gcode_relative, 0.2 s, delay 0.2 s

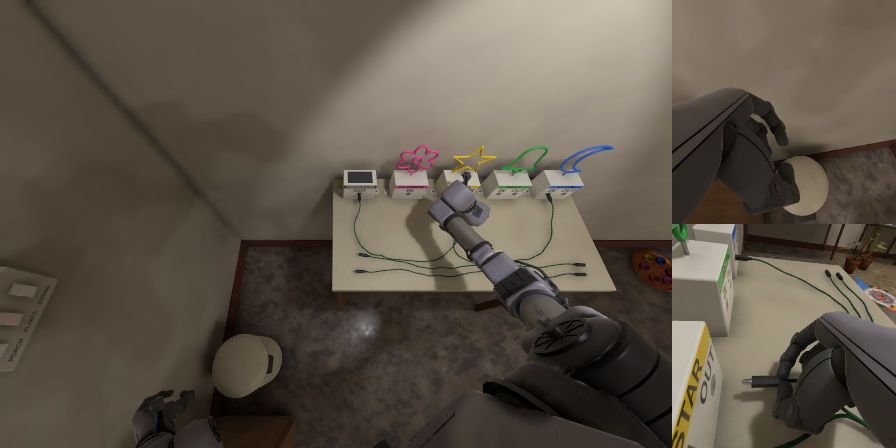R 305 -689 28, 24 -34 -91, -87 -50 -5, 0, tips 14 36 108, 21 51 110, 5 45 63, -12 43 56, -28 40 51. L 332 324 138, 31 -33 -89, -40 -90 20, 10, tips 15 -29 108, 22 -64 109, 5 -44 74, -11 -40 66, -27 -37 59. Base. Head -34 64. Camera 211 -35 832, 36 -24 -90, -56 -83 0

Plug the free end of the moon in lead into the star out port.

T1 G91 G1 X9.7 Y-5.4 Z1.3 A1.8 B1.0 C0.5 S0.3
T1 M100 (ring) 0.0 -0.3 1.2
T2 G91 G1 X0.0 Y0.0 Z0.0 A0.0 B0.0 C0.0 S9.7
